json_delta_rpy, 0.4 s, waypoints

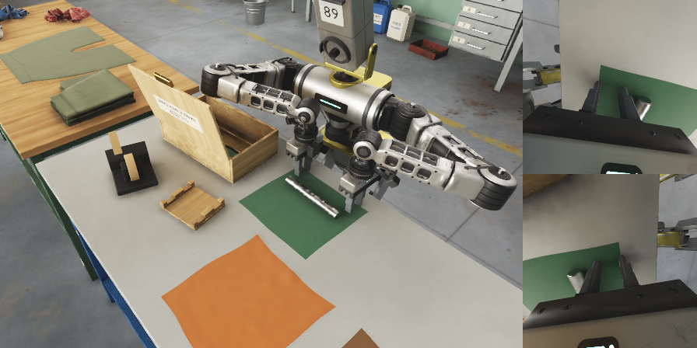R 253 15 17, 0 1 -100, -99 11 0, 31. L 280 216 17, 0 0 -100, 99 -12 0, 31. Base. Camera 1009 524 780, -56 -51 -66, -67 74 0

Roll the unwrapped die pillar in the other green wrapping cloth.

{"right": {"position": {"x": 0.0, "y": 0.0, "z": -4.0}}, "left": {"position": {"x": 1.0, "y": -0.4, "z": -3.2}}, "base": {"forward": 0.0, "left": -0.1, "turn_left": 0.0}}
